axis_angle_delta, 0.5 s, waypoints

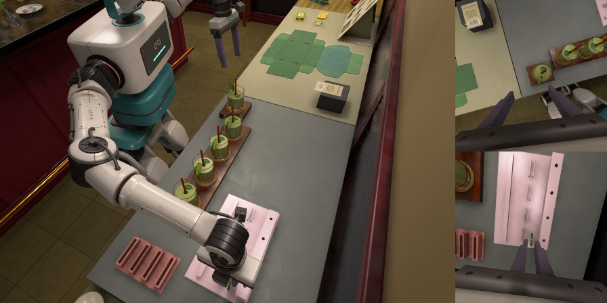R 516 -575 74, 0 0 -100, 97 -24 0, 18. L 354 186 223, 16 -6 -98, -35 -94 0, 92. Camera 563 -727 760, -16 62 -77, 97 22 -3

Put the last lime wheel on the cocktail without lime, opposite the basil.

right position: 0.2 0.2 -2.8; rotation: -0.12 -0.08 0.99 2.2
left position: 0.0 0.0 0.0
